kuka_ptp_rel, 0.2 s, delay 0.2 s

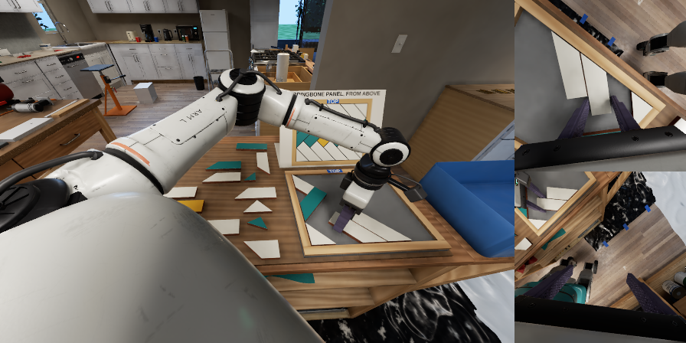R joints -7 138 40 121 -36 85 -131, 299 -222 308, 0 0 -100, 0 -100 0, 128. L joints 97 20 -108 82 99 -75 -27, 509 88 42, 0 0 -100, -100 -6 0, 53. Torso joints 397. Base. Head 46 42. Camera 128 60 493, 52 53 -67, 72 -70 0

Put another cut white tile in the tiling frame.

R: PTP_REL {A1 -0.02, A2 -0.01, A3 -0.02, A4 0.04, A5 -0.03, A6 -0.05, A7 0.01}
L: PTP_REL {A1 3.07, A2 2.78, A3 0.94, A4 5.48, A5 1.32, A6 -1.80, A7 2.43}
